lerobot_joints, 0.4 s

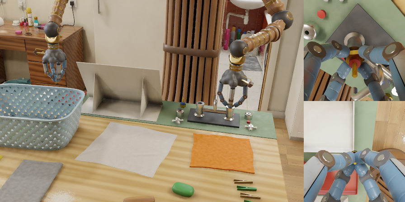R joints 79 72 -127 77 77 -51 -134, 513 -642 85, 1 0 -100, -79 61 -1, 1, tips 0 -9 178, 11 0 179, 0 11 179, -10 0 179. L joints -93 -41 67 103 38 -85 -148, 503 340 100, 0 -1 -100, 100 5 0, 25, tips 0 23 179, 25 0 179, 0 -22 180, -24 0 180. Torso joints 620. Base. Camera 2168 461 899, -85 -27 -44, -32 95 2
{"right_j1.pos": 79.3, "right_j2.pos": 72.0, "right_j3.pos": -126.9, "right_j4.pos": 76.9, "right_j5.pos": 76.9, "right_j6.pos": -50.8, "right_j7.pos": -134.0, "right_grip.pos": 0, "right_thumb_x.pos": 0.0, "right_thumb_y.pos": -9.4, "right_thumb_z.pos": 178.2, "right_index_x.pos": 10.8, "right_index_y.pos": 0.0, "right_index_z.pos": 178.7, "right_middle_x.pos": 0.4, "right_middle_y.pos": 10.9, "right_middle_z.pos": 178.7, "right_ring_x.pos": -9.5, "right_ring_y.pos": -0.1, "right_ring_z.pos": 178.6, "left_j1.pos": -92.8, "left_j2.pos": -41.3, "left_j3.pos": 66.5, "left_j4.pos": 103.4, "left_j5.pos": 37.7, "left_j6.pos": -85.1, "left_j7.pos": -147.8, "left_grip.pos": 13, "left_thumb_x.pos": 0.0, "left_thumb_y.pos": 23.0, "left_thumb_z.pos": 179.4, "left_index_x.pos": 24.6, "left_index_y.pos": 0.1, "left_index_z.pos": 179.0, "left_middle_x.pos": -0.3, "left_middle_y.pos": -22.0, "left_middle_z.pos": 179.8, "left_ring_x.pos": -23.9, "left_ring_y.pos": -0.2, "left_ring_z.pos": 179.9, "t1.pos": 619.6, "forward.pos": 0.0, "left.pos": 0.0, "turn_left.pos": 0.0}

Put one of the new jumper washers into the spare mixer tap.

{"right_j1.pos": 80.4, "right_j2.pos": 72.7, "right_j3.pos": -128.7, "right_j4.pos": 91.9, "right_j5.pos": 67.0, "right_j6.pos": -53.9, "right_j7.pos": -117.3, "right_grip.pos": 0, "right_thumb_x.pos": 0.0, "right_thumb_y.pos": 7.7, "right_thumb_z.pos": 167.0, "right_index_x.pos": -15.6, "right_index_y.pos": 0.1, "right_index_z.pos": 160.4, "right_middle_x.pos": 0.3, "right_middle_y.pos": -15.4, "right_middle_z.pos": 160.5, "right_ring_x.pos": 16.4, "right_ring_y.pos": 1.6, "right_ring_z.pos": 159.9, "left_j1.pos": -84.6, "left_j2.pos": -29.4, "left_j3.pos": 70.8, "left_j4.pos": 103.5, "left_j5.pos": 27.7, "left_j6.pos": -92.3, "left_j7.pos": -114.5, "left_grip.pos": 4, "left_thumb_x.pos": 0.0, "left_thumb_y.pos": 4.6, "left_thumb_z.pos": 168.7, "left_index_x.pos": -1.0, "left_index_y.pos": 0.0, "left_index_z.pos": 164.1, "left_middle_x.pos": -0.8, "left_middle_y.pos": 5.3, "left_middle_z.pos": 163.3, "left_ring_x.pos": 3.8, "left_ring_y.pos": 0.5, "left_ring_z.pos": 163.3, "t1.pos": 619.6, "forward.pos": 0.0, "left.pos": 0.1, "turn_left.pos": 0.0}
